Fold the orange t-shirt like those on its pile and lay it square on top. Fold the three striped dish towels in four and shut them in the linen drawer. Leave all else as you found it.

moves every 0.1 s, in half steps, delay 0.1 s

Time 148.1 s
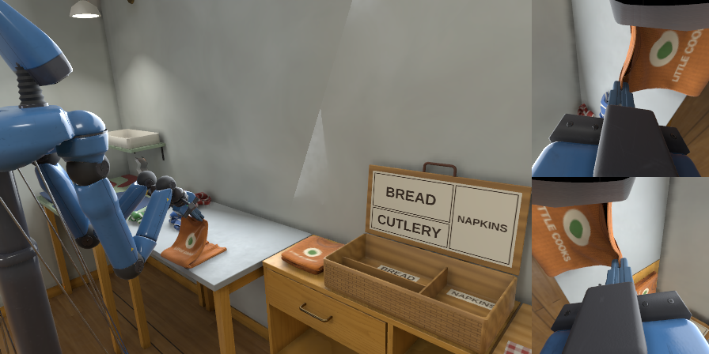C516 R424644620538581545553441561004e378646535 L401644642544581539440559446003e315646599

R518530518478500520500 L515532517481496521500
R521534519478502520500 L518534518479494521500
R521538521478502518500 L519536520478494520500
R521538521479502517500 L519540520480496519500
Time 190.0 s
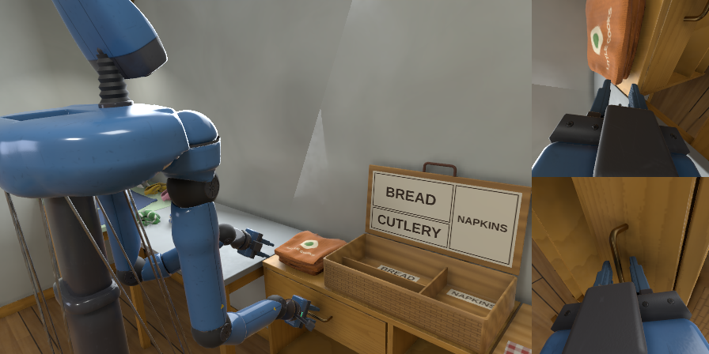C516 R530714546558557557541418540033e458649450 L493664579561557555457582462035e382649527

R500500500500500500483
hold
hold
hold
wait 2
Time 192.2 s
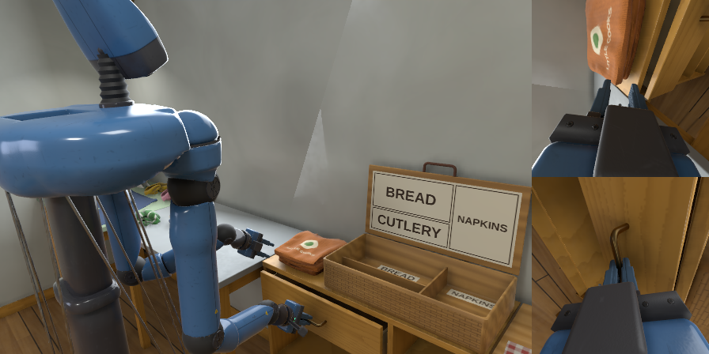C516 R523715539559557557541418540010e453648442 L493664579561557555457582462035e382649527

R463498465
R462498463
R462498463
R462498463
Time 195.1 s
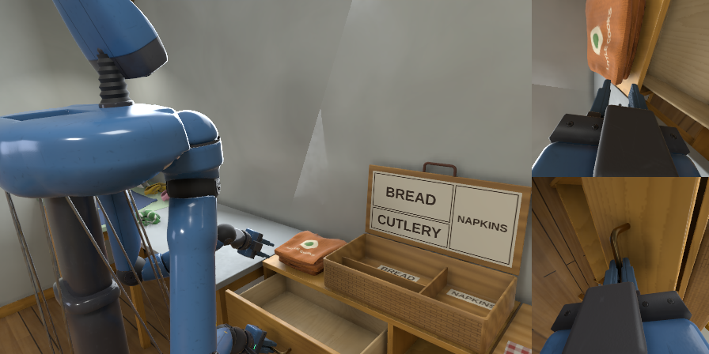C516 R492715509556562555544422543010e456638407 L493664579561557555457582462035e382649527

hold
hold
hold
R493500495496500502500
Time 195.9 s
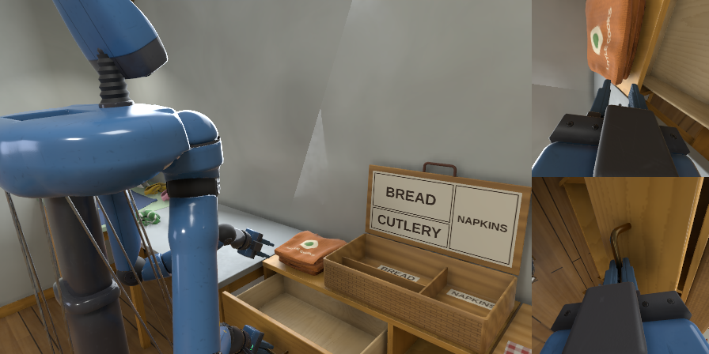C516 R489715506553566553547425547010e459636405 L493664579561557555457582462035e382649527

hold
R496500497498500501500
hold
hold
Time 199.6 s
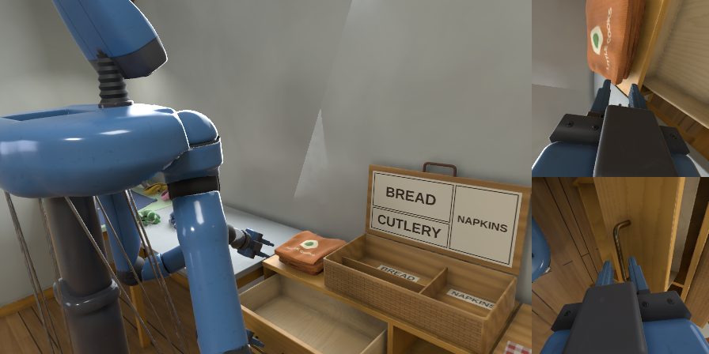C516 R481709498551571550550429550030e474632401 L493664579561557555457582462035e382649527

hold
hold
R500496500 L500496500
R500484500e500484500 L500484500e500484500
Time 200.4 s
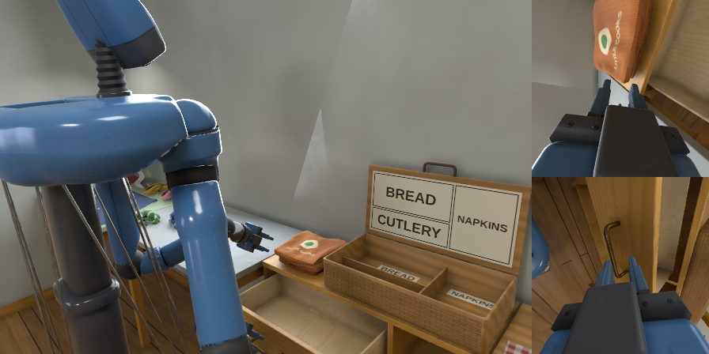C516 R481701498550571550550429550030e474626401 L493656579561557555457582462035e382643527

R500458500e500460500 L500458500e500460500
R500462500e500460500 L500462500e500460500
R500460500e500460500 L500460500e500460500
R500460500e500460500 L500460500e500460500
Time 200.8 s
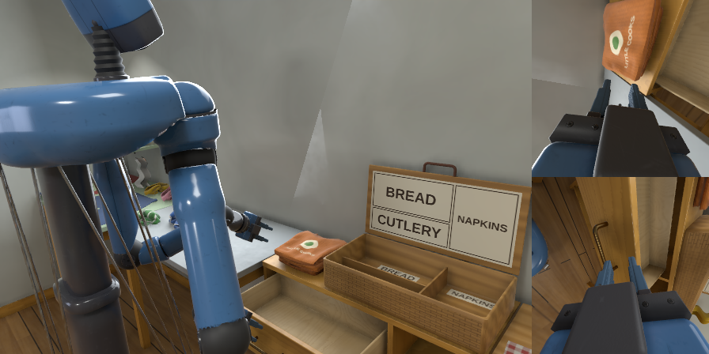C516 R481690499550571550550429550030e474615401 L493645579561557555457582462035e382632527

R500462500e500460500 L500462500e500460500
R500470500e499462503 L500470500e497460499
R500484500e500474504 L500484500e497472499
hold
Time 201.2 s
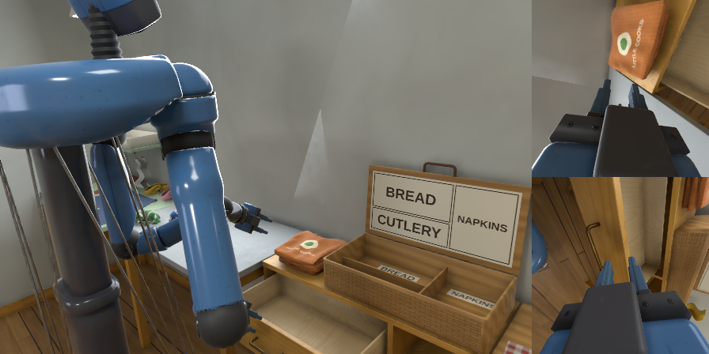C516 R481684498551571549550429550030e474608401 L493639579561557555457582462035e382625527

hold
hold
hold
R503492505501498502500 L487498520495500503500
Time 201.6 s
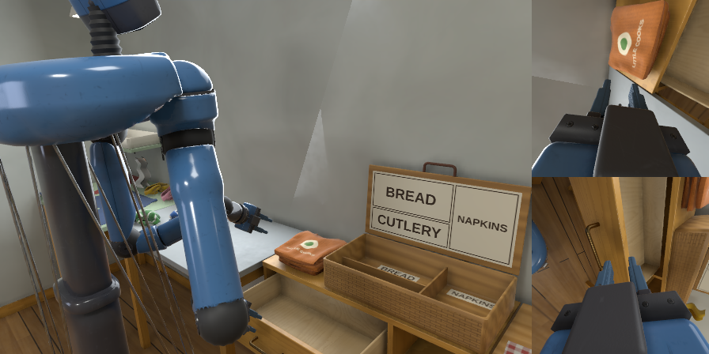C516 R481684498551571550550429550030e474607401 L493639579561557555457582462035e382624527

R504484513501498502503 L473500545490498507500
R509472522504500503500 L461504566488496512500
R515464530504498503504 L452506579485494514500
R522462536504498503500 L451508585483494515500
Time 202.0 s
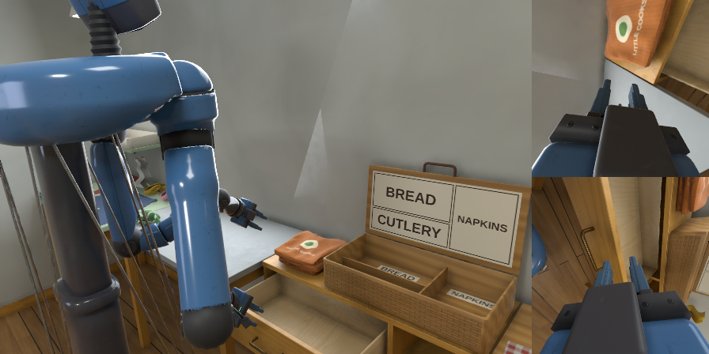C516 R483679503548571551551430549034e464608399 L485640593555567550452574453035e384624529

R525460541504498503500 L451508587483494515500
R526458543504496504500 L449510586484494517500
R529456546506494504503 L449512586484494517503
R534454550509490504500 L451514585485494514500
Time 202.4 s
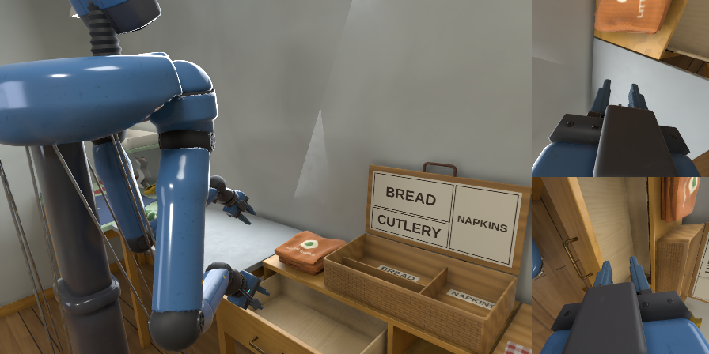C516 R489669513545570555552429548037e450610404 L474643612544579542446561442035e392623536

R538452555512486505500 L451514585485496514500
R544450561514484502500 L452516582485496514500
R547448568514484502503 L452520582485496514504
R551448571515484504500 L453522581485498514500
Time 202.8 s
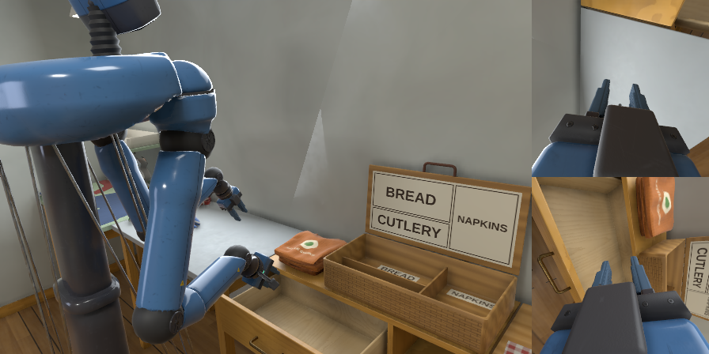C516 R497660524537566565549427547040e441614413 L464646628536587535443550435040e397621546

R549452567513484503500 L457520575487498513500
R539462552510488502500 L468516556489498510500
R527474536507492501500 L478510536495498507500
R512486516503496501500 L487504515
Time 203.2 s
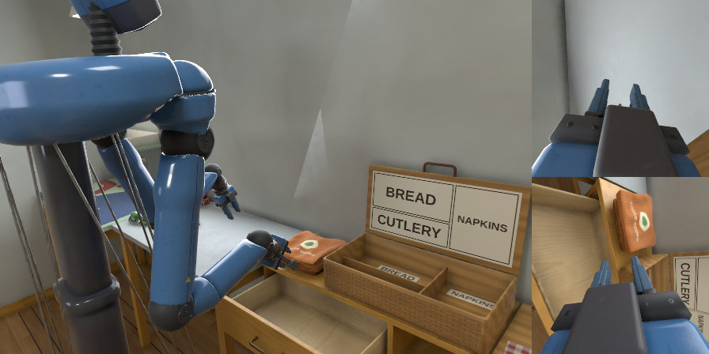C516 R508650539528560575546423545040e443620431 L455651644528593526440537430040e401615561

hold
R499498498
hold
hold
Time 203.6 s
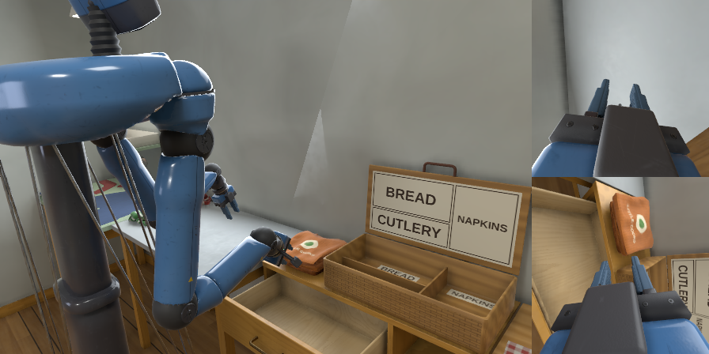C516 R508649539528560575546423545040e444620432 L454651644527593526440538430040e401615561

L501500502
L501500502
L501500502
hold
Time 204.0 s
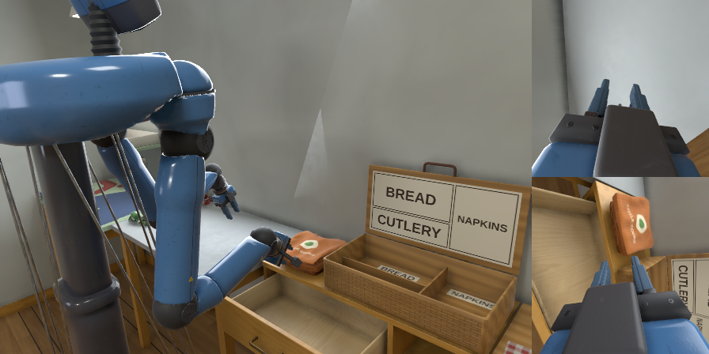C516 R508650539528561575546423545040e444620432 L455651644527593526440537430040e401615561

hold
hold
B500504500
B501511500
L499500503 B501519500
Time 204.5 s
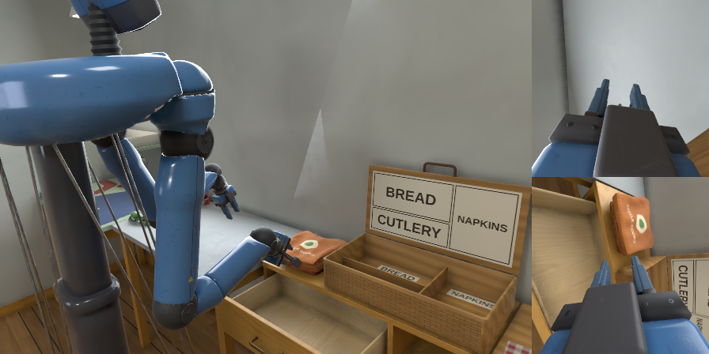C516 R508650539527560575546423545040e443620432 L455651645527593526440538430040e401615561

B501527500
B500535500
R496498504 B501541500
B501545500
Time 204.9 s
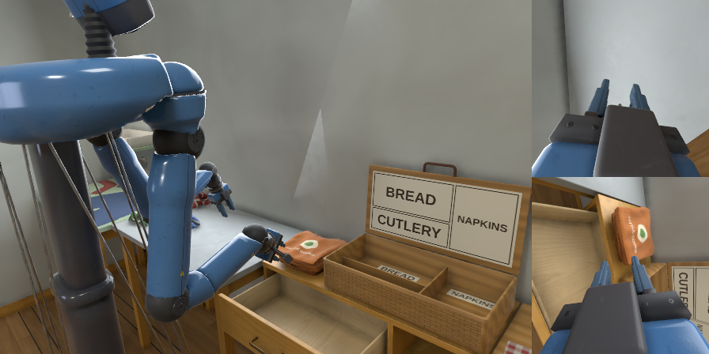C516 R500650548527560575546424545040e435620441 L447651653527593526440537430040e393615570

B501550500
B501553500
B502556499
B502557499
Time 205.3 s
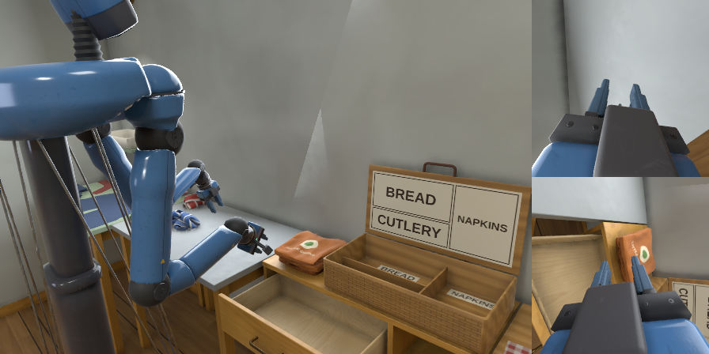C516 R483649566528560575546423545040e416621461 L430651672527593526440538430040e374615591

B502557500
B501556500
B501553500
B501550500
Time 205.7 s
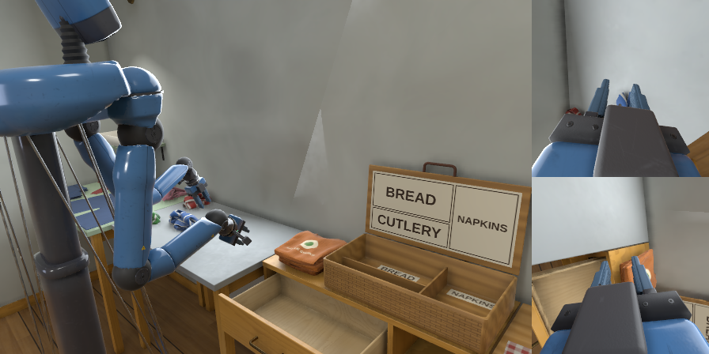C516 R465649585528561575546424545040e399621480 L412651691527593526440537430040e357615609

B501545500
B501540500
B501533500
B501527500
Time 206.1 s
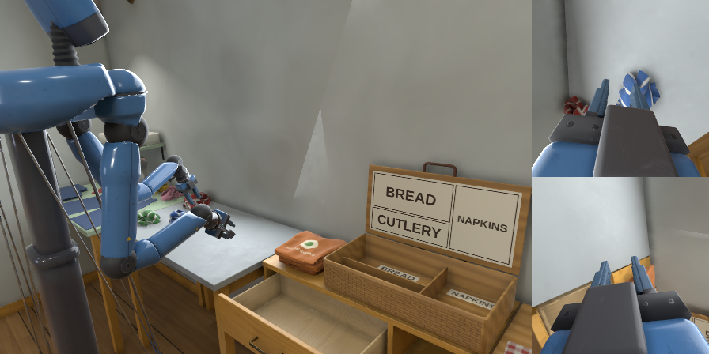C516 R452649599528561575546423545040e387621493 L399651705527593526440538430040e345615623

B501519500
B500511500
hold
hold
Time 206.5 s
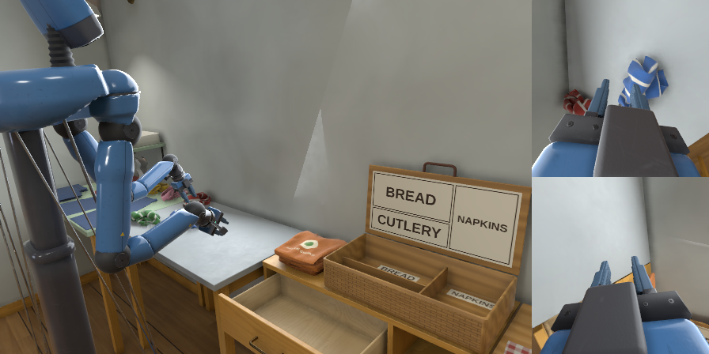C516 R447649605528561574546423545040e383621497 L394651710527593526440537430040e341615627

hold
hold
hold
hold
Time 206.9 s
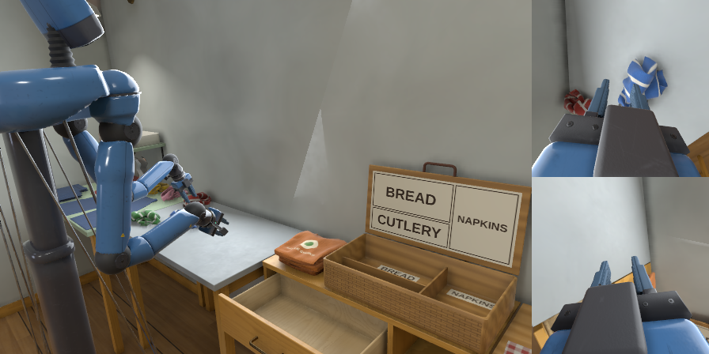C516 R448649604528560575546423545040e383621497 L395651709527593526439538430040e341615626

hold
hold
hold
L493506499496502504506
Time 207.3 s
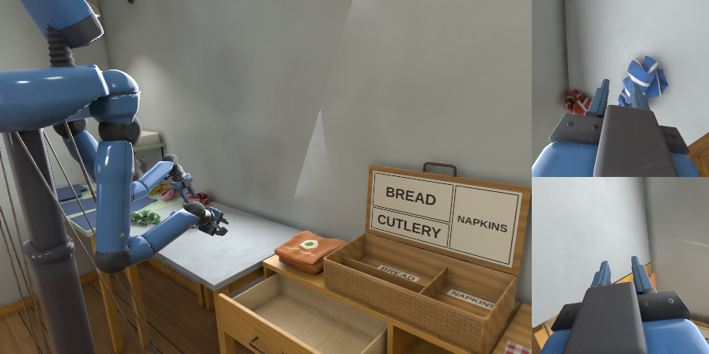C516 R447649604528561575546423545040e383621497 L394651710527593526440538430040e341615627

L483514502491504509517
L475524504489504514500
L470534504487506518528
L475540504485506519500
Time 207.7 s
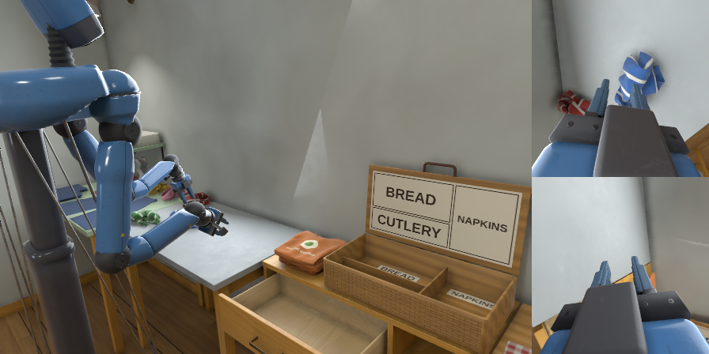C516 R447649604528561575546423545040e383621497 L391654710521596520436529429044e341614629

L480542501485506519517
L488546499487506515500
L494552501490504512500
L498556501495502507500
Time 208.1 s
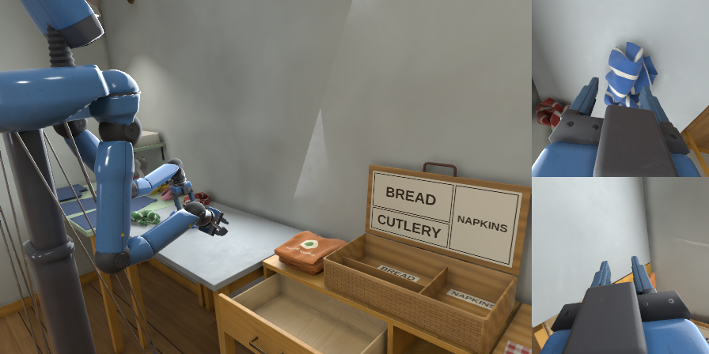C516 R448649604528561575546423545040e383621497 L387664710509599509429513430075e344610635

L500554500
L499544498
L497530499
L500514500
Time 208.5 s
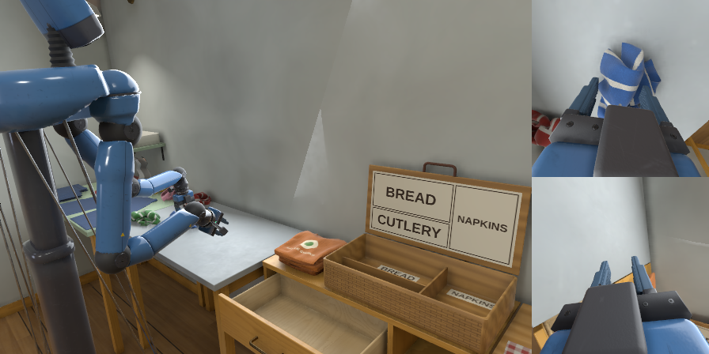C516 R447649604528561575546423545040e383621497 L387676710506600506428508431075e346609637

L500504500
hold
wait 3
L497498499
hold
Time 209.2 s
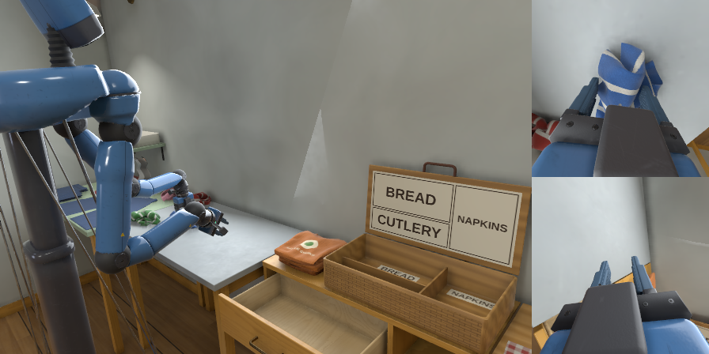C516 R447649604528561575546423545040e383621497 L387678711506600506429509431075e346609637

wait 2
L499500498500500500481
hold
L500500500
hold
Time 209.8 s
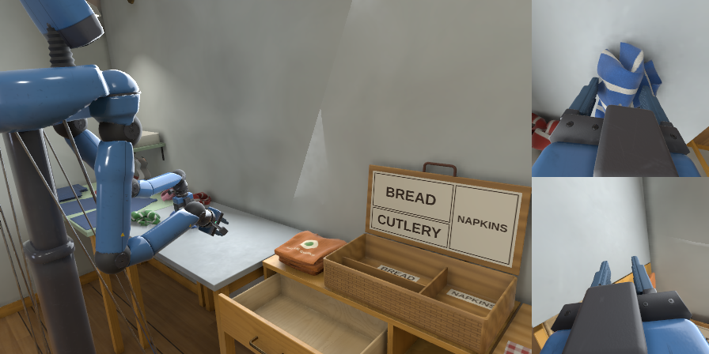C516 R447649604528561575546423545040e383621497 L386678710506600506429509431065e345609637

hold
hold
L500498500500500500490
L500498500500500500490
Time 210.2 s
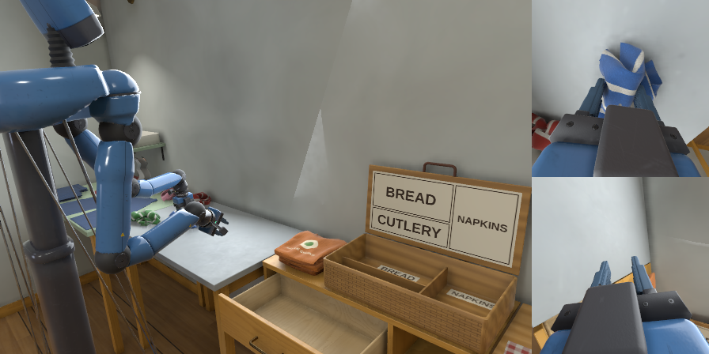C516 R447649604528561575546423545040e383621497 L386678710506600506429509431056e345609637

L500500500500500500490
hold
hold
hold
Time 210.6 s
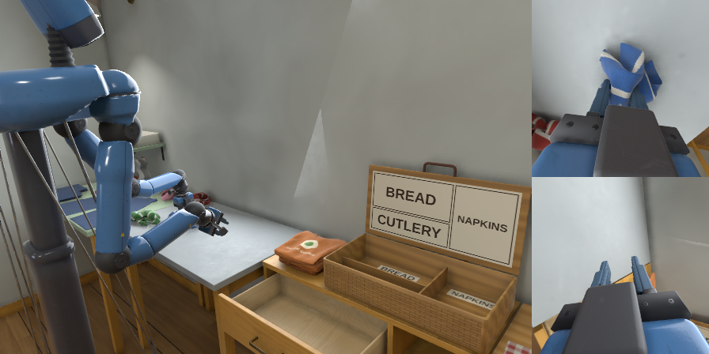C516 R447649604528561575546423545040e383621497 L386678710506600506429509431036e345609637

L500498500500500500490
L500498500500500500490
L500500500500500500492
hold
hold
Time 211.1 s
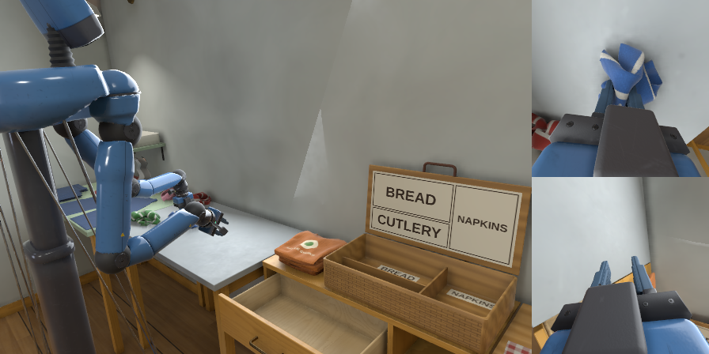C516 R447649604528561575546423545040e383621497 L386678710506600506428509431026e345609637

hold
hold
hold
L499498498500500500491
L499498498500500500491
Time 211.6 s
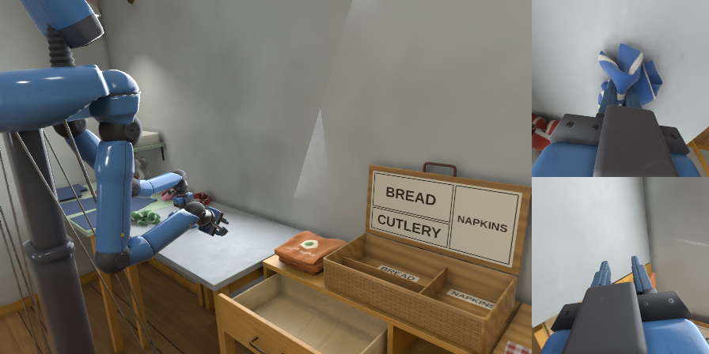C516 R447649604528561575546423545040e383621497 L386678710506600506428509431013e345609637

L500500500500500500494
L500500500500500500494
hold
hold
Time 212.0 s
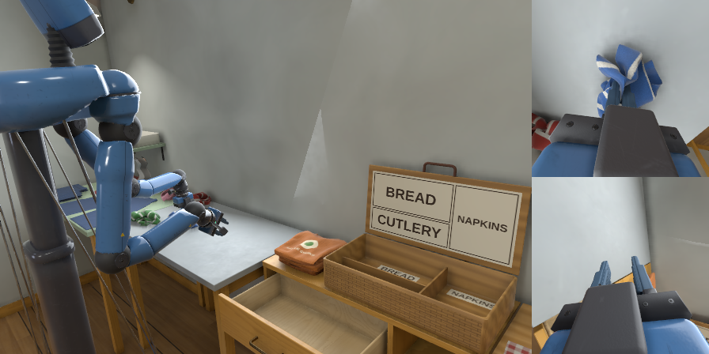C516 R447649604528561575546423545040e383621497 L386678710506600506428509431007e345609637

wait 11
R498498501503502505500 L500486500502500499500
R499494503506506513503 L500470500503500496500
R498492505510508520500 L501456497504500496500
R497492508512510523505 L504446496506500495500
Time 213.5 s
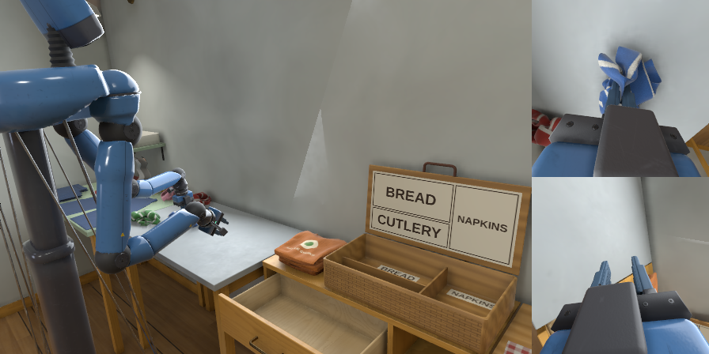C516 R447649605526560576552425541040e383621498 L386673710508599508429511431007e344610635

R497492508510510524500 L506442495505500493500
R496492506511510526500 L506440495505500493500
R496490506512512525500 L507440492506500495500
R496490509512512525504 L509440491504500496500
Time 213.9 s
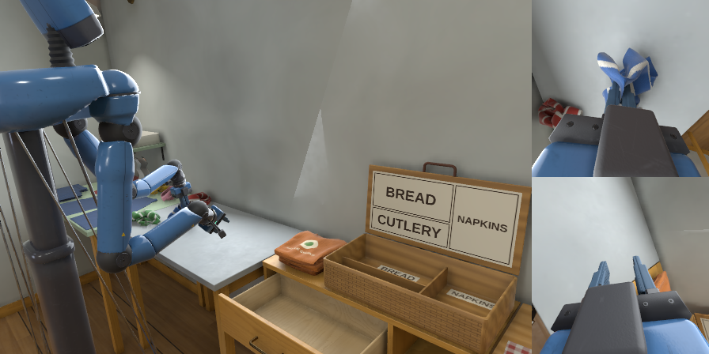C516 R447647607521558579569434530045e383621499 L388660709513598513429518431007e343612631

R496490509512510525500 L509438491504500494500
R496492509511510526500 L511436490505500493500
R494492510510510524500 L513434489507500492500
R493490508512508523500 L514430488509500491500
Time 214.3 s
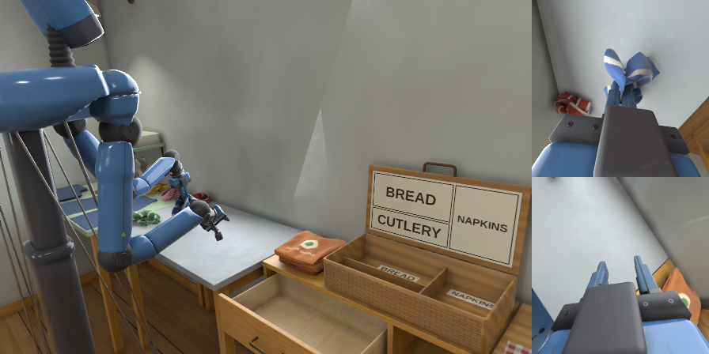C516 R446645609517554582583447518049e384621500 L390646707517597517431525432007e343613630

R493490508511504521500 L517424485512500488500
R494488510510502520500 L522420482513500485500
R492488511510500520500 L525420479514500484500
R490490512508500521500 L527422478515500486500
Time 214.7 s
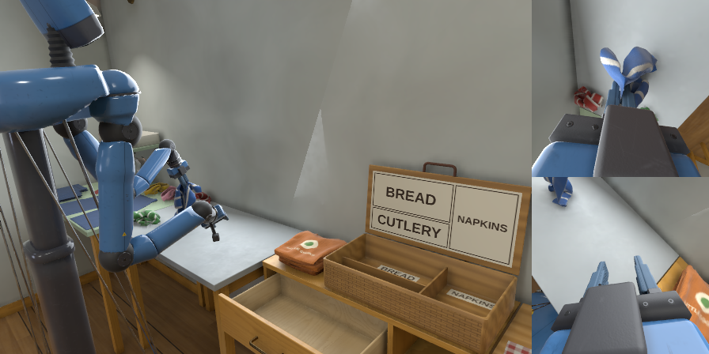C516 R444643611512551585590459512049e384621501 L393631704525593525433536435007e343614629

R492492511508500521500 L530424476513500487500
R492492511509500518500 L534424474513500485500
R492490511508500516500 L535424471513500485500
R490490512508500516500 L535426471513500487500
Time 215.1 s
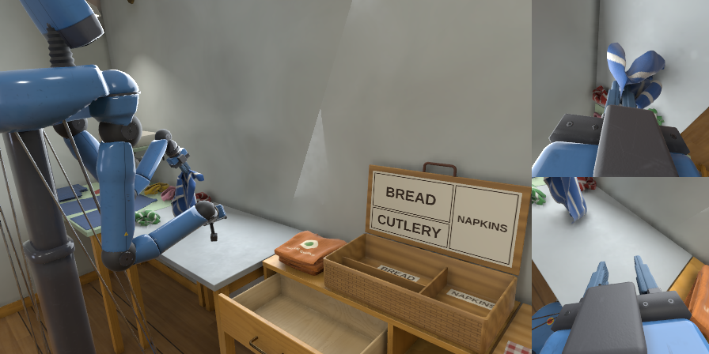C516 R442641613504546589596473510049e385622503 L400613699536587535438550439007e345614627

R490490512509500518500 L537428471513502487500
R490492512506500517500 L539428470513502487500
R492492511506500517500 L539428470512500488500
R492492511508500516500 L540430469512500488500
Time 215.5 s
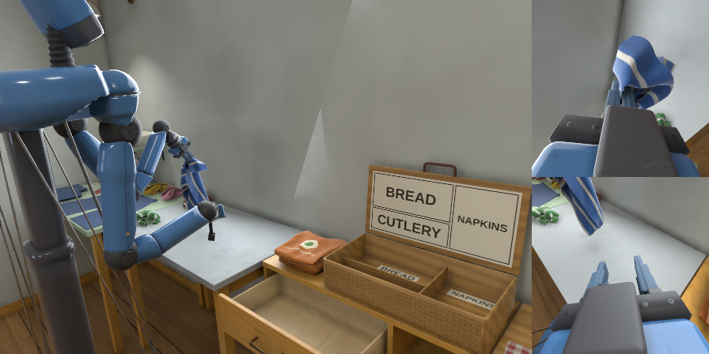C516 R440639616499541591599485508049e386622504 L408597692544578544443562446007e350612627

R492492511507500514500 L539430467512500488500
R489492510507500514500 L538432468510500488500
R490492507506500513500 L530448474509500491500
R494496505504500507500 L521464483505500493500
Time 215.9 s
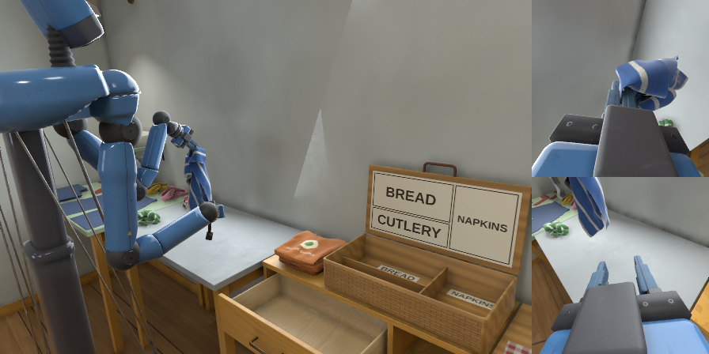C516 R438637618494535593600498507049e387622505 L418580684552569551450572452007e359608627

R497498504502500504500 L512482492
hold
hold
L498500501502500499500
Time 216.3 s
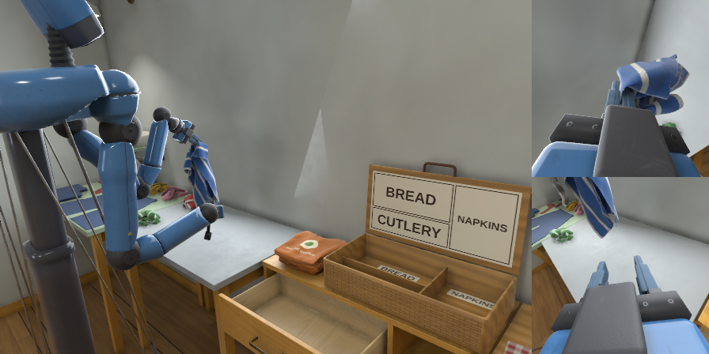C516 R437637619493534594600500507049e387622505 L420577683553567552452574453007e361608627

L499498498
hold
hold
hold
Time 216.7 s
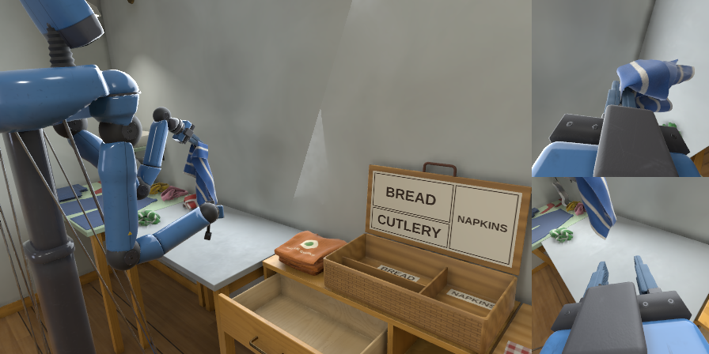C516 R437637619493534594600500507049e387622505 L420577682553567552452574453007e360608627

hold
R498498501
hold
hold
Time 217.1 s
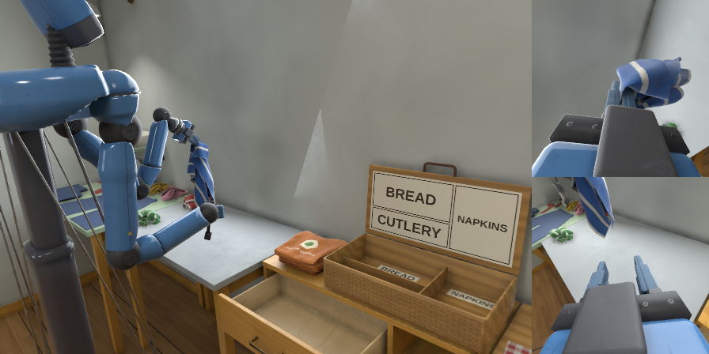C516 R437637619493534594600500507049e387622505 L420577683553567552452575453007e360608627

hold
hold
hold
hold
